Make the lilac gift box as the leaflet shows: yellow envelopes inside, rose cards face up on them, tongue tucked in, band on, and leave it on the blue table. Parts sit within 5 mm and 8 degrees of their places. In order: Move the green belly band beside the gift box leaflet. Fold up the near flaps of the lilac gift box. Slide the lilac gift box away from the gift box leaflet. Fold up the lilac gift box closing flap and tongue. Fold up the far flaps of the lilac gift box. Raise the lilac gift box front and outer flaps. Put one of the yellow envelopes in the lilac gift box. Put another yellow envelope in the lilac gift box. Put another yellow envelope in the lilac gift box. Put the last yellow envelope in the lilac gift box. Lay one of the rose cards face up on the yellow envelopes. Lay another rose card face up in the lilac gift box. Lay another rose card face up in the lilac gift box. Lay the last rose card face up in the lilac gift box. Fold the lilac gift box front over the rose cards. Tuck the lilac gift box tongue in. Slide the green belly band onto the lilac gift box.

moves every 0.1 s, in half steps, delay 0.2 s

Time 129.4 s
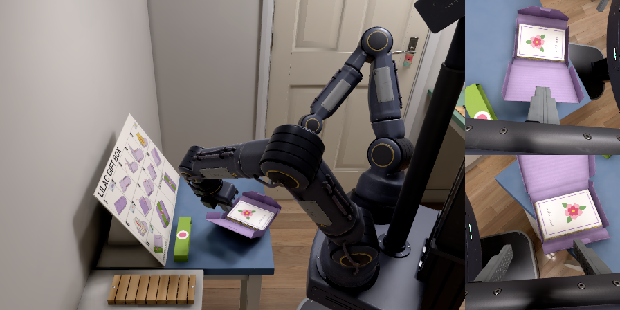C534 R543700493465582455421500561083e612596548 L500687456531588537586491450000e529594391

R494526489500484500500 L504588465
R494520491500488502493 L505580493
R497518494500490502500 L504558501
R501508496500494500493 L504528501
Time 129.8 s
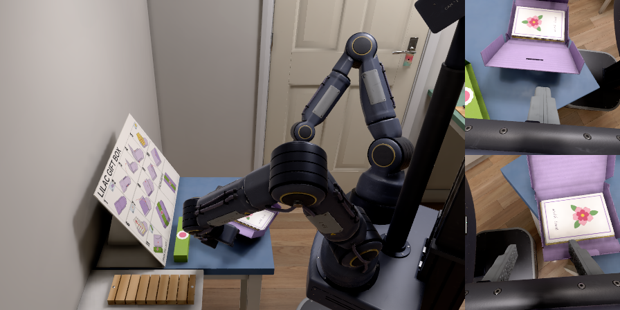C534 R541706491471582451414500552069e603602553 L500701443528581551588500452000e531597382

R502502500
R502498500500500500493
hold
R502500500500500500493
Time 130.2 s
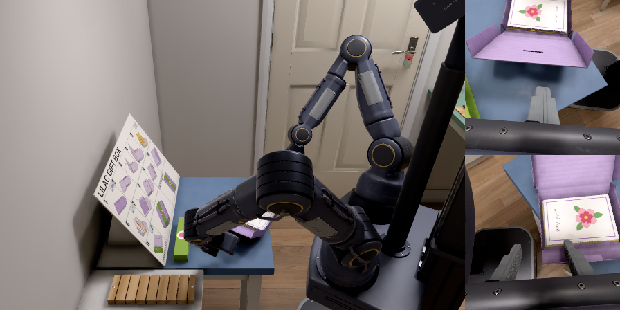C534 R541708490473582450412500548055e600605554 L501707444528582551587500452000e526601381

hold
R502498502500500500493
R502498500
R502498500500500502493
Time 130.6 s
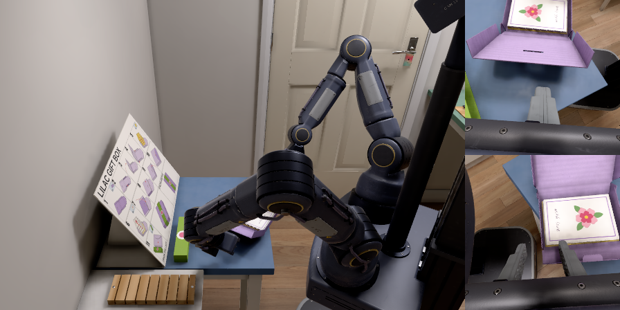C534 R541708490473582450413500548041e600605554 L501707444528582550587500452000e526601381

hold
R502498500500500500493
hold
R500500500500500500494
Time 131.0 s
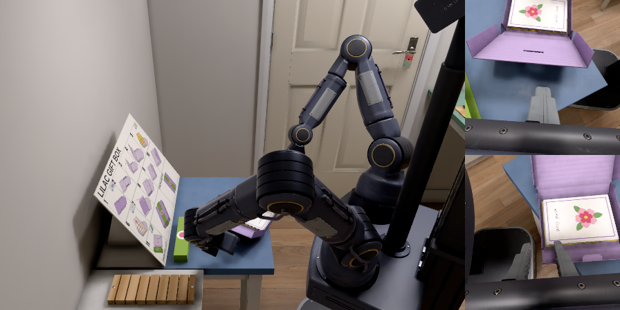C534 R541708490472582450412500548027e600605554 L501707444528582550587500452000e526601381

R499506496 L505498505
R496516489 L511498514
R493526483 L516498524
R491530483 L517498526
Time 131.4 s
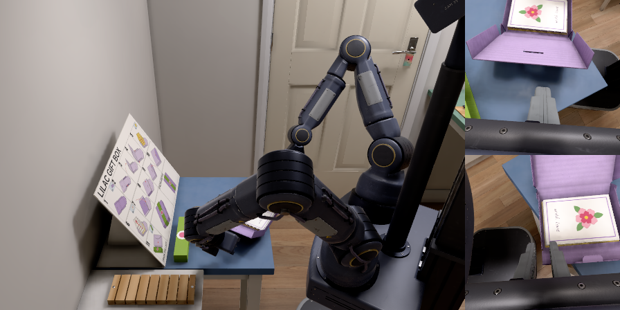C534 R541709490472582450412500548020e600605554 L501707444528582550587500452000e526601381

R494522487 L514498520
R499510492
hold
hold
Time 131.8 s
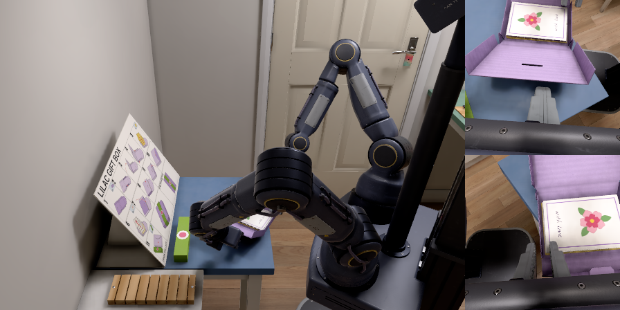C534 R539714487472582450412500548020e592608553 L504706449528582550587500451000e525600382

R502498500500500500493 L502498500
hold
hold
R502500500500500500495
hold
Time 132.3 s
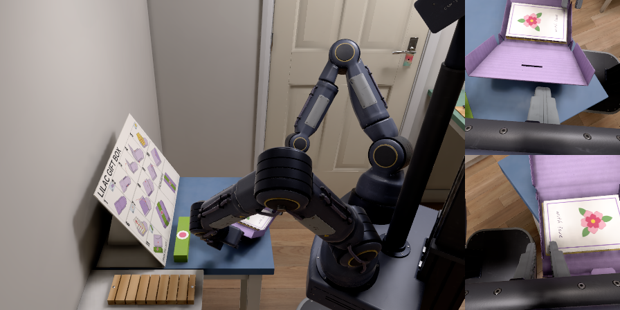C534 R539714486472582450412500548013e592608553 L504706449528582550587500452000e525600383

R502500500500500500497
hold
R502498500500500500497
hold
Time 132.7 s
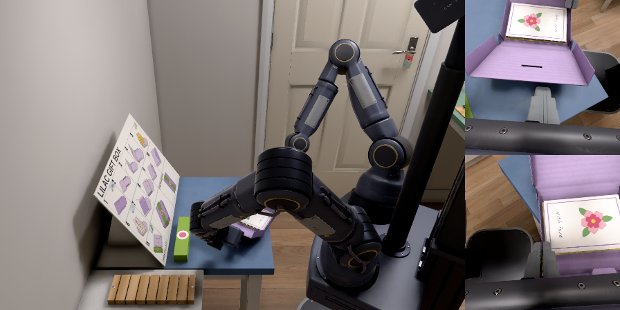C534 R539714486473582450412500548001e591608553 L504706449528582550587500452000e525600383

hold
L508486509
L517464526
L528448546
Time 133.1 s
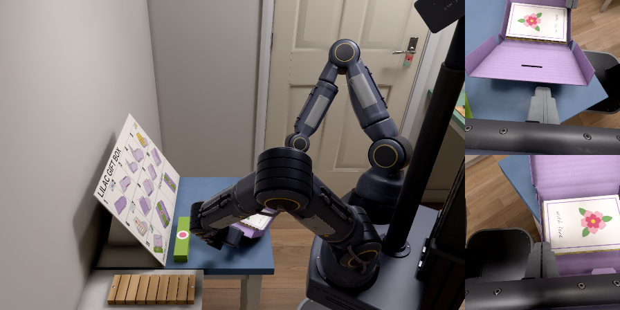C534 R539714486473582450412500548000e591608553 L504706449528582550587500452000e525600383

L539442564
R502500502 L545458575
L548482581
L548506579
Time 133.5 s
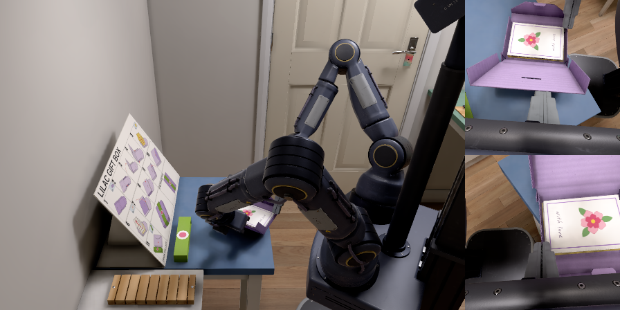C534 R539714486473582450412500548000e591607553 L508698457528582550587500452000e530595386

L542522570
L536534559
L528542546
L520540533
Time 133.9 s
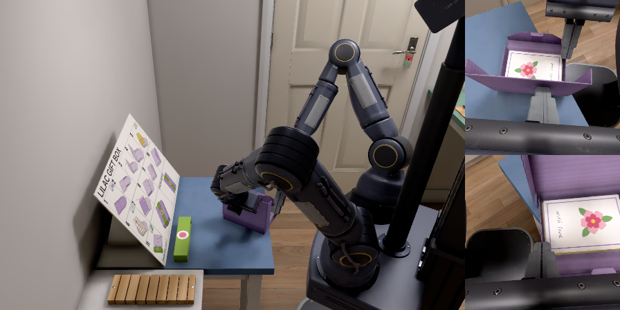C534 R539714487473582450412500548000e592608553 L517698473528582550587500451000e526596392

L514528520
R502498498500500502512 L508514509
hold
hold
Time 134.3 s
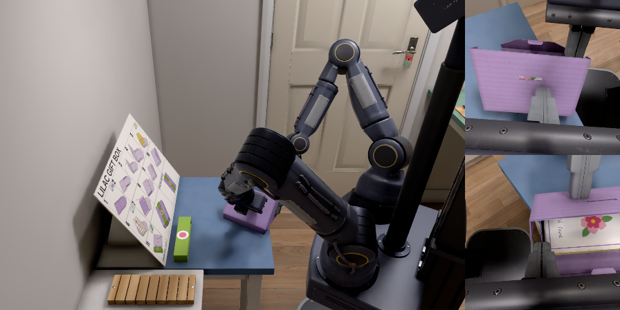C534 R539714487473582450412500548000e592608553 L521705481528582550587500451000e518601398

hold
R505488507
R511470518
R517452528
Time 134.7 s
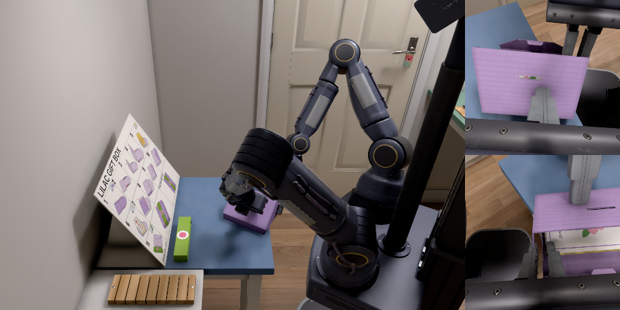C534 R539714486472582450412500548012e592607553 L522706481528582550587500452000e517601399

R522444533
R525464542492500503495e577500525 L502506502
R527502554479500510500e574546563 L504516501
R518538556476500512500 L505524503
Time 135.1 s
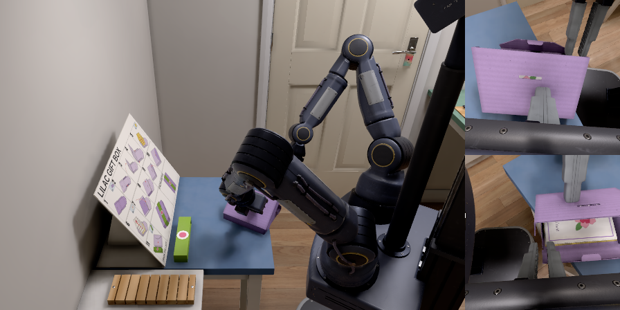C534 R542706492472582450413499549012e604604555 L522706481528582550587500452000e517601399

R501562542480500512500 L502526502
R485566521489500508497 L500522500
R479560506 L500518498
R482540501 L502512498
